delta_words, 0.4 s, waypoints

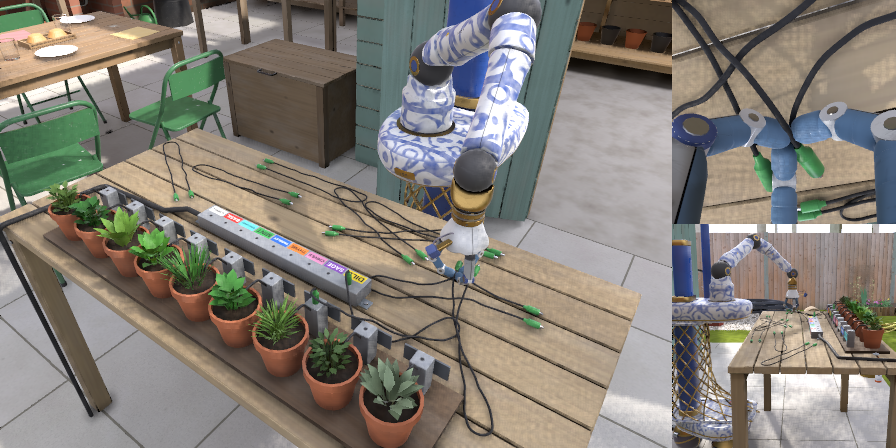R 242 692 767, 1 100 -1, -13 1 99, 4, tips 0 -3 132, 11 8 132, -11 7 132. Base. Camera 736, -1 58 81, 100 1 0

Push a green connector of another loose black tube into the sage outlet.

R left 76 up 79 near 3 tipnear 15 cw 2 tipleft 8 close 4t500505497i495496496m505496496 B500500500
